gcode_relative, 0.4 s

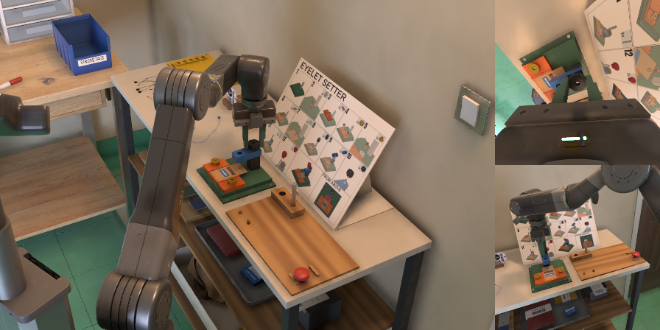R 701 205 103, 0 0 -100, 74 -67 0, 33. Base. Camera -493 -709 1136, 63 50 -59, 62 -79 0

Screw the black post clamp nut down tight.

G91 G1 X0.0 Y0.0 Z0.0 A0.0 B0.0 C-8.1 S21.5
